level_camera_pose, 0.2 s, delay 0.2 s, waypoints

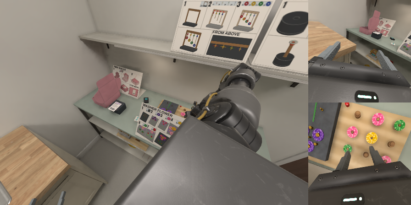R 307 733 555, -1 90 44, 100 0 3, 57. L -497 661 22, -22 7 97, 97 5 22, 110. Base. Head -48 45. Camera 823, 0 71 71, 100 0 0
R577683389499590544600500503057 L376665256478507597597505522110 B500500500 E500500

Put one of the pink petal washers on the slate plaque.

R597686376504591542600499492057 L376665255 E503500
